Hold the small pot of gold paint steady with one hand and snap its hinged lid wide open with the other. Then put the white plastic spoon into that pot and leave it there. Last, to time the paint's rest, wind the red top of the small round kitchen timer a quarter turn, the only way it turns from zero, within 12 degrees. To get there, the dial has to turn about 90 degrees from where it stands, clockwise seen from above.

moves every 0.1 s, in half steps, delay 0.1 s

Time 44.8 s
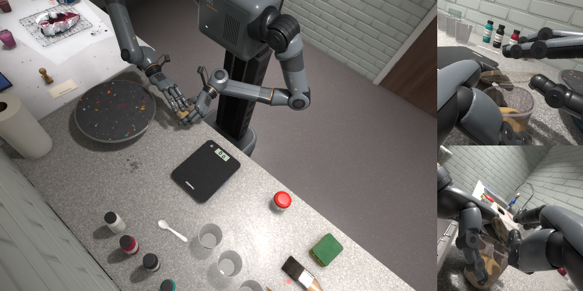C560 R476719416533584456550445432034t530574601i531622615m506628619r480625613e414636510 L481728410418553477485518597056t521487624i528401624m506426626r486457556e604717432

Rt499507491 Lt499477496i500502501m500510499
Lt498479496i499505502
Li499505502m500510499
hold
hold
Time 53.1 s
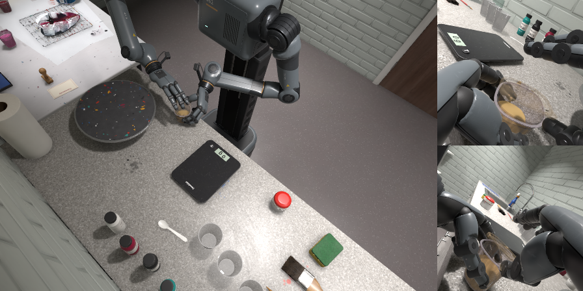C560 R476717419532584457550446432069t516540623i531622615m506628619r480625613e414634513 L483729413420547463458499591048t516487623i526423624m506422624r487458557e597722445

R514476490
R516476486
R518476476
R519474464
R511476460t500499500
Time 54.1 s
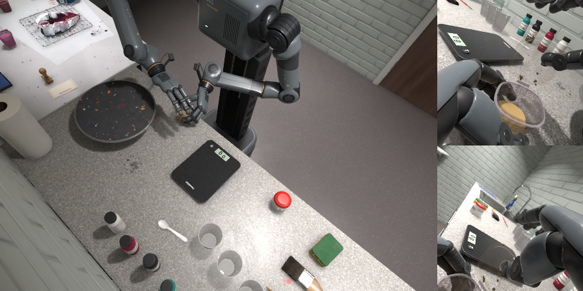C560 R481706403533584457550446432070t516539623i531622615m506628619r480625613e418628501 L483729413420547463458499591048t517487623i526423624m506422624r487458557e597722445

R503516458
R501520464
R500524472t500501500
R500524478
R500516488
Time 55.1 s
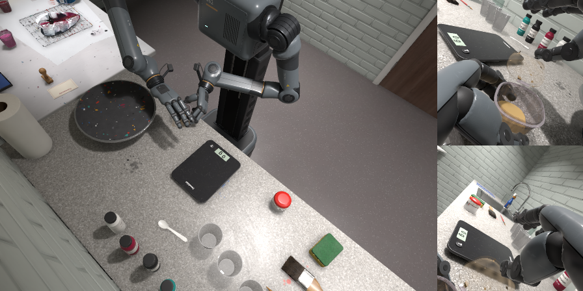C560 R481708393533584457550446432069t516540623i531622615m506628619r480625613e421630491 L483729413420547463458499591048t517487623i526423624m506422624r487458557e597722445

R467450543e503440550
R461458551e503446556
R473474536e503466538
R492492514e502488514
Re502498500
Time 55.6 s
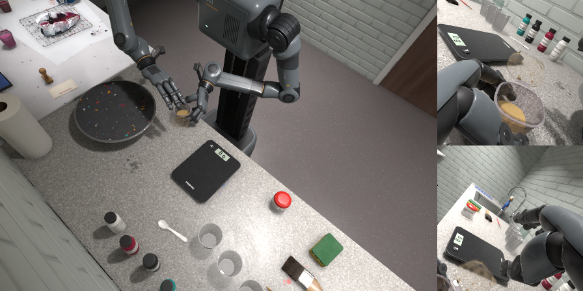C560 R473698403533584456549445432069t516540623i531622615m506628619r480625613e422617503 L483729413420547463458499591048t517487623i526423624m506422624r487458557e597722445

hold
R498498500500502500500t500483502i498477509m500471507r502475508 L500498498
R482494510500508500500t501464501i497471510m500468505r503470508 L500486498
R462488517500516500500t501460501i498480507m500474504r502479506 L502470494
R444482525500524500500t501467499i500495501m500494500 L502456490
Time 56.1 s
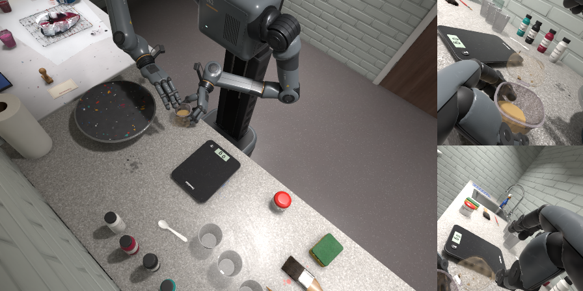C560 R471697404531584455547446430065t516519625i528599625m506601625r483601621e421617505 L483727412420547463458499591048t516487623i526423624m506422624r487458557e596722445

R433478533500528500500 L504448484e494500494
R431476535500530500500 L510450472500498500500e496500488
R431476533500532500500 L519456456500494500500e500498486
R432476531500532500500 L525466438500492500500e506496484
R430476531500530500500 L531472422500490500500e512494480
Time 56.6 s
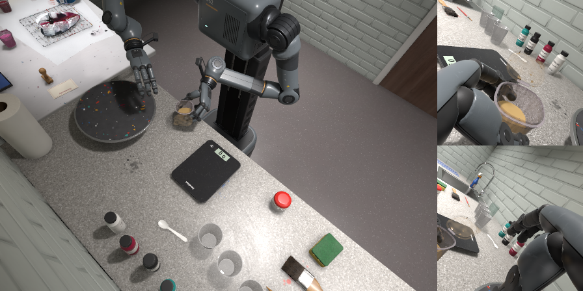C560 R452691413517584448526446420090t517493624i528600625m506600625r483600621e420617525 L486715404421547462456499590048t516487623i526423624m506422624r487458557e596722443

R430478531500530500500 L537476415500488500500e514492480
R430476531500532500500 L539476411500488500500e512492478
R430476531500532500500 L539478411500488500500e512492478
R432476531500530500500 L541480411498488500500e510492478
R438480527502526502500 L543480411498488500500e510490478
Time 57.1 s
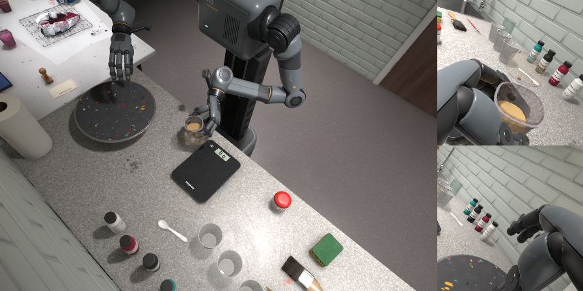C560 R433684421502584445501445416090t517493624i528600625m506600625r483600621e423619544 L495709380425547454447498585048t516487623i526423624m506422624r487458557e599720437

R450482523502522502500 L545482413500488500500e512490480
R462486517500518500500 L551484415500488500500e516488482
R472490512500512500500 L555486419500490500500e520486486
R486496506500506500500 L557488423500492500500e524484490
L561490425500492500500e526482492
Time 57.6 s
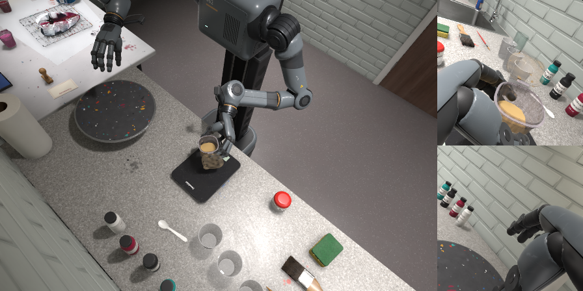C560 R421681426493584446488446417090t517493624i528600625m506600625r483600621e427620553 L509704356429547447440498580048t516487623i526423624m506422624r487458557e603716432

L567494427500492500500e530480494
R500500500 L571494429498492500500e530480498
L573496431498494500500e532478503
L577498433500496500500e532478505
L579498437500496500500e530478504
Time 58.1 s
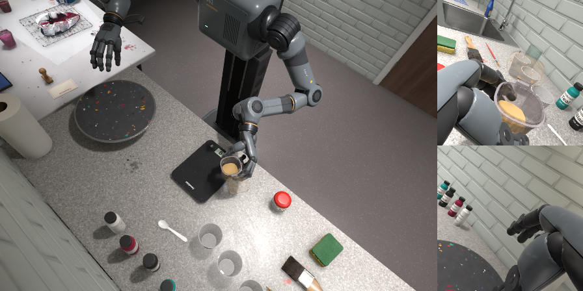C560 R421681426492584446487446417090t517493624i528600625m506600625r483600621e427620553 L525703338432547444436498577048t516487623i526423624m506422624r487458557e612711431

L581500437500494500500e528478504
L579500439e524476500
L579500439500496500500e524478498
L581498437e520478494
L581498437498496498500e518478490
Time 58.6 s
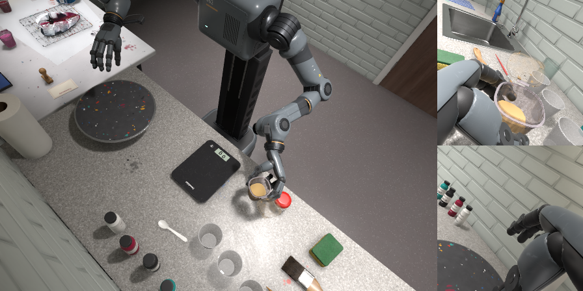C560 R421681427492584446487446417090t517493624i528600625m506600625r483600621e427620553 L548703319434547442433498574048t516487623i526423624m506422624r487458557e619704432

L579498437498496498500e516476486
L579502437500496500500e514476484
L573504443500496500500e510480484
L565510449500496500500e506486484
L555518459e500492486
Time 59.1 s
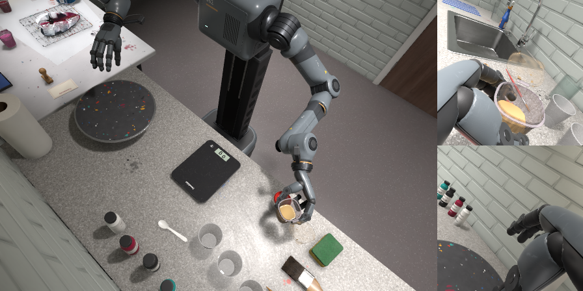C560 R421681426492584446487446417090t517493624i528600625m506600625r483600621e427620553 L569704302435547440431498573048t517487623i526423624m506422624r487458557e624698428

L543528467e496500490
L530536476500498500500e490510494
L520544484e484518498
L512552490e480522502
L506556494e478526504
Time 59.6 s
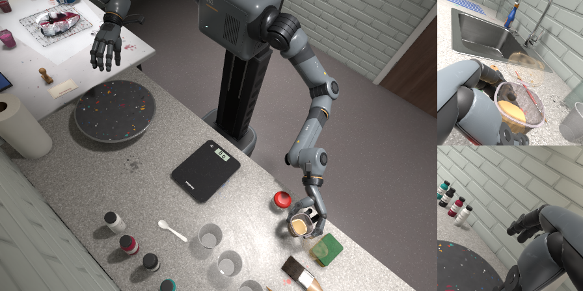C560 R421681426492584446487446417090t517493624i528600625m506600625r483600621e427620553 L578713294436547439431498572048t516487623i526423624m506422624r487458557e622698426

L504550496e478526504
L504542498500498500500e482522504
L504532500
L502524500
L502520500
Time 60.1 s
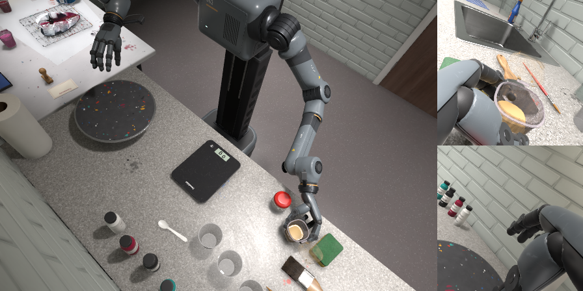C560 R421681426492584446487446417090t517493624i528600625m506600625r483600621e427620553 L579725293436547439430498571048t516487623i526423624m506422624r487458557e617704427

L500520500
L500520500
L500516500
hold
hold
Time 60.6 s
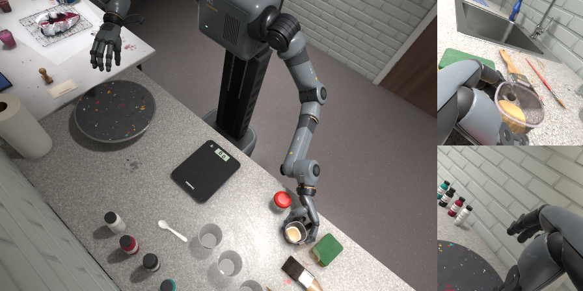C560 R421681427492584446487446417090t517493624i528600625m506600625r483600621e427620553 L579729293436546439430498571048t517487623i526423624m506422624r487458557e614707427

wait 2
L502502500t501485498i500507499m500508498
L502500500t499500500i500501500m500501500
Lt500501500i500499500m500499500
L500500500t500501500i500498500m500498500
Lt501500500i500498500m500498500
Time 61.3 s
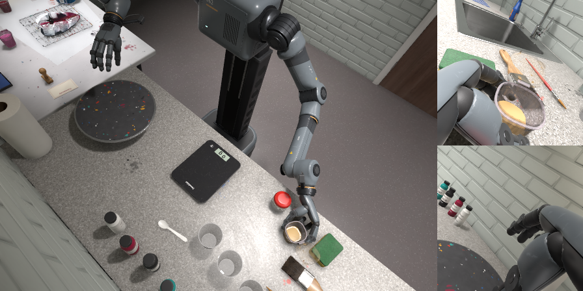C560 R421681426492584446487446417090t517493624i528600625m506600625r483600621e427620553 L579729293436547439430498571053t516491623i526422624m506420624r487458557e614707427

L502498502t500501500i500497500m500498500
L508492508t500506500i501491500m500492500r500501503
L516486516t500511500i501488500m500488500r500502506
L524480524t500508500m500491500r500502507
L530476530t500503500r500501506
L530466530r500500504e540468529
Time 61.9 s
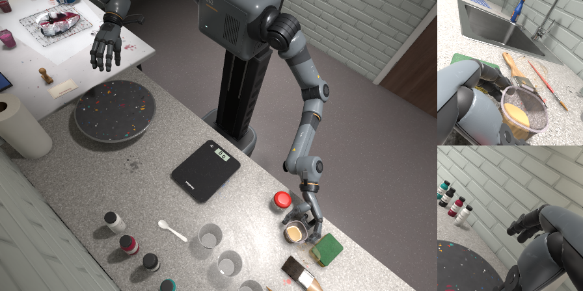C560 R421681426492584446487446417090t517493624i528600625m506600625r483600621e427620553 L582727296436547439430498571074t516499624i528410625m506409624r487460562e618705430

L528458530
L525446532
L521440532
L518442528
L514452522e530462518
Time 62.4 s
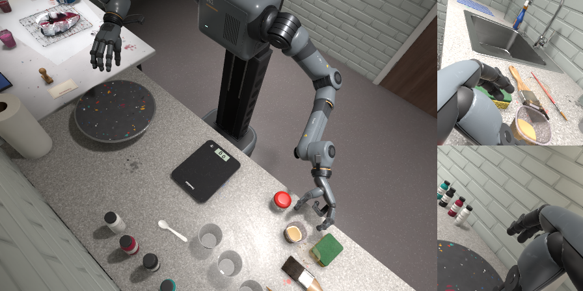C560 R421681426492584446487446417090t517493624i528600625m506600625r483600621e427620553 L590714305436547439430498571074t516499623i528408624m506408624r487460566e628696438

L510462516e524468514
L508474512e514478510
L504486506e508488506
hold
hold
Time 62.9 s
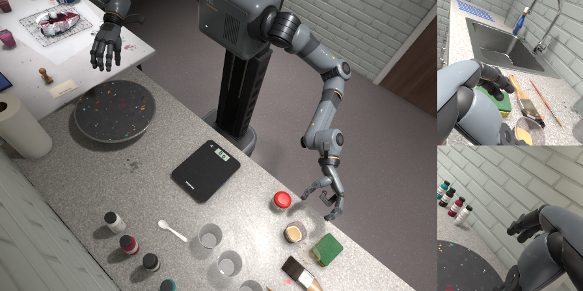C560 R421681427492584446487446417090t517493624i528600625m506600625r483600621e427620553 L592705309436547439430498571074t516499623i528408624m506408624r487460566e634689442

hold
hold
Lt500501500i500498500m500505499
Lt500506500i500493501m500525491
Lt500510499i501490500m500540474
Lt501512499i501492500m500540458
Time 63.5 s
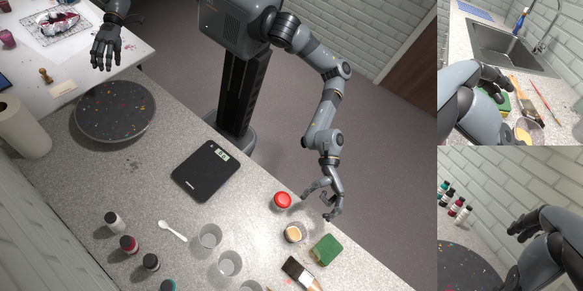C560 R421681427492584446487446417090t517493624i528600625m506600625r483600621e427620553 L592705309436547439430498571072t516502624i528403625m506423620r487460566e634689441

Li501493499m500524461
hold
hold
Lt500501500m500501497
hold
hold
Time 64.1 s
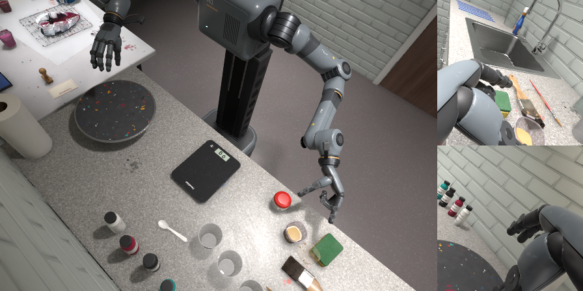C560 R421681427492584446487446417090t517493624i528600625m506600625r483600621e427620553 L592705309436547439430498571070t517513622i529396624m506456576r487460566e634689441

hold
Le482530506
L502500500e462560507
Le450570507
Le444570503
L498502502e436570499
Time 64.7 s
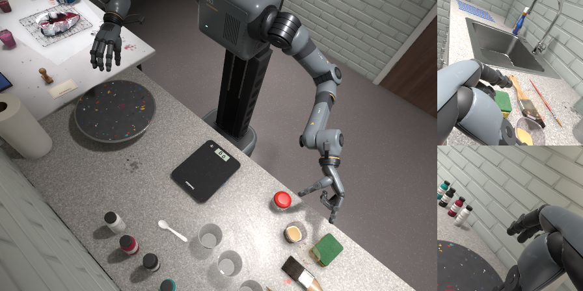C560 R421681426492584446487446417090t517493624i528600625m506600625r483600621e427620553 L593705309436547439430498571070t517513622i529396624m506456575r487460566e627699443

Le426568495
Le418564489
Le412558483
Lt500497501i500501500e408550479
L490484498500502496500t500492502i500506501e438528475
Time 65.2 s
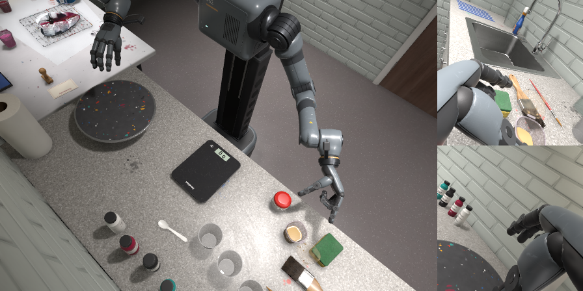C560 R421681427492584446487446417090t517493624i528600625m506600625r483600621e427620553 L593705309436546439430498571070t517513622i529396624m506456575r487460566e607716441

L478460496502506494500t500487502i499511501e482504472
L468430495502508492500i499509500e513486462
L460410493502510488500t500490498
L452404491502512486500t500491492i500505494
L448406489502514486500t500489487i500508489
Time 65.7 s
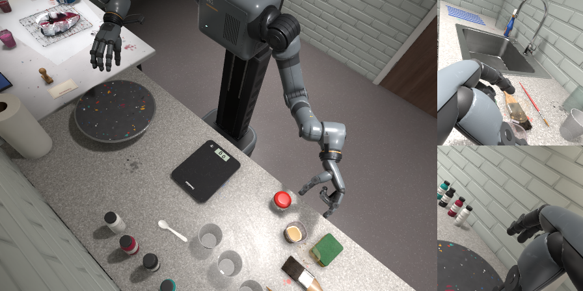C560 R421681427492584446487446417090t517493624i528600625m506600625r483600621e427620553 L586692308436551443434502575049t517499624i528410626m506456575r487460566e602717432

L438418489502518484500t500489486i500510485
L428438489502520480500t500489490i500510488
L414460485502524474500t500489495i499510493
L402478482504530470500t500490498i499511498
L394490480505532468500t500495499i500505499e505448440
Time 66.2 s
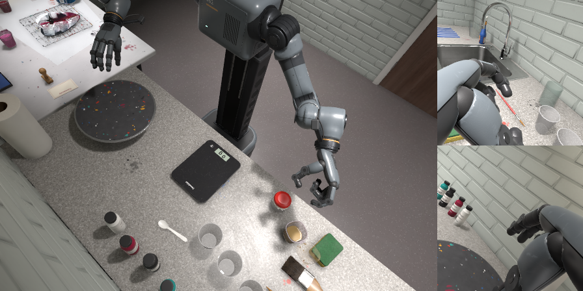C560 R421681427492584446487446417090t517493624i528600625m506600625r483600621e427620553 L568674306438564455449511585025t517482608i527424609m506456575r487460566e606706414

L390494480505532468500i500505500e499444438
R500500500 L390496480505532468500
L388496482505534468500
L388496482505534466500t500498500
L388496482505534468500t500501500i500502499m500500499
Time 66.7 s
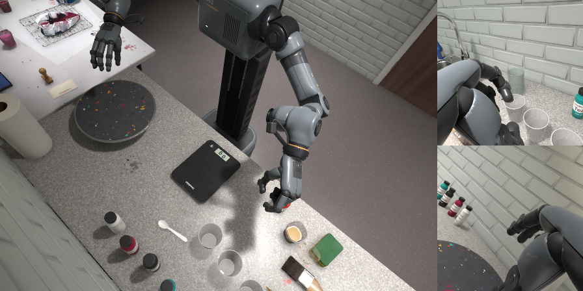C560 R421681426492584446487446417090t517493624i528600625m506600625r483600621e427620554 L542673302448582474478517596015t518476607i526432609m506456575r487460566e603691396

L388496482505534468500i500501500
L386498482505532468500t500501500
L390502482503532468500t500496499i500503499m500500499r500500499
L396512484502530470500t500498500i500499500m500500501r500500501
L412532489502526476500m500500501
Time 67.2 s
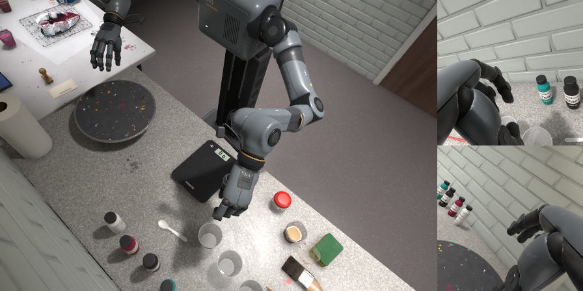C560 R421681426492584446487446417090t517493624i528600625m506600625r483600621e427620554 L510673297474596491517514598014t518476607i526434609m506456574r487460566e585675380

L430552491502522480500r500500501
L448578493502518484500
L466596495500514488500
L476606498500510492500
L478606498500508492500
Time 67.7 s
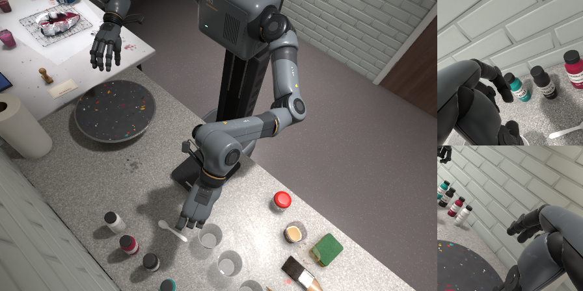C560 R421681427492584446487446417090t517493624i528600625m506600625r483600621e427620553 L494689295492600497537506593014t517475607i526433609m506456575r487460567e570674377

L478606498500508492500
L478608498502510492500
L480600498502510492500
L482584498500508492500
L488564500500506494500
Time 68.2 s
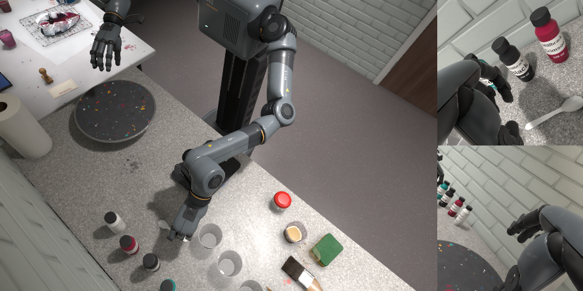C560 R421681426492584446487446417090t517493624i528600625m506600625r483600621e427620553 L489718294500600499545501589014t517475607i526433609m506456575r487460567e564682380

L492546500500504496500
L494526500
hold
L500500500
hold
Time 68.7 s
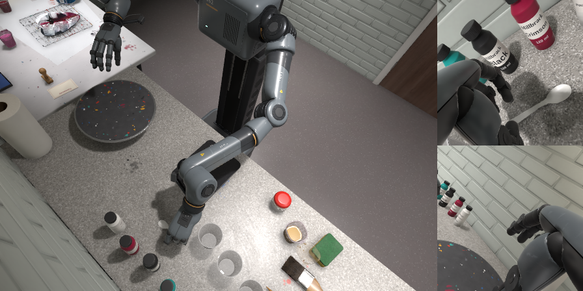C560 R421681426492584446487446417090t517493624i528600625m506600625r483600621e427620553 L487729294503600499548500588014t517475607i526433609m506456575r487460567e559684382

hold
L502502498
L502506496500502500500
L502508496
L502508496500504500500
L502510494
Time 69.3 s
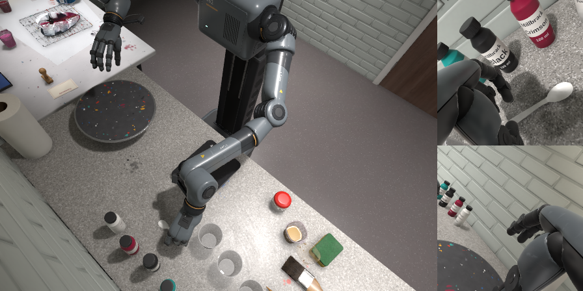C560 R421681426492584446487446417090t517493624i528600625m506600625r483600621e427620553 L487730293503600499549500587014t517475607i526433609m506456575r487460567e559684382

L504510494500502500500
L502510496498502500500
L502510498
L502510500
L502510500
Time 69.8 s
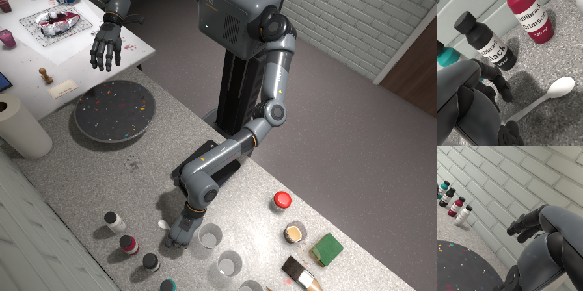C560 R421681426492584446487446417090t517493624i528600625m506600625r483600621e427620553 L488733292503600498551500586014t517475607i526433609m506456575r487460567e558684382

L500512500
L498512500
L498512500
L500510500
L500510500
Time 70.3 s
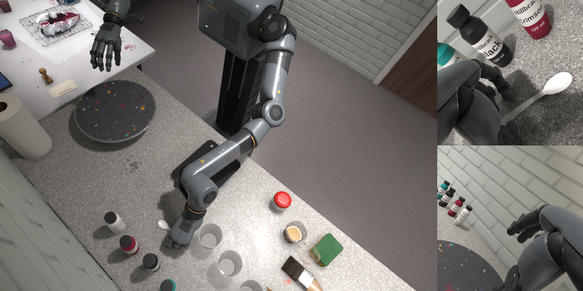C560 R421681426492584446487446417090t517493624i528600625m506600625r483600621e427620553 L487736292503600498551500586014t517475607i526433609m506456575r487460567e557685382

L500512500
L500512500
L502512500
L500500500
Li500500501
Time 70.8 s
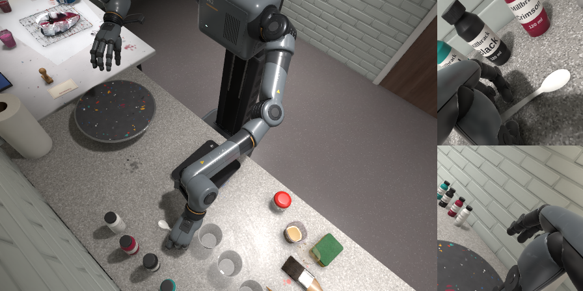C560 R421681427492584446487446417090t517493624i528600625m506600625r483600621e427620553 L487738292503600497551501586013t517475607i526433608m506456575r487460567e557686383

Lt500500501
L502500500
hold
hold
Lt500496500i500504500
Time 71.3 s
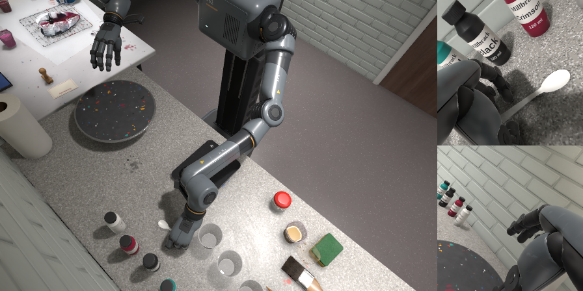C560 R421681427492584446487446417090t517493624i528600625m506600625r483600621e427620553 L487738292503600498551501586013t517475608i526433609m506456575r487460567e557686383

L502502500t500495500i500505500
hold
L500504500i500505500
Li500505500
Lt500499500i500505500
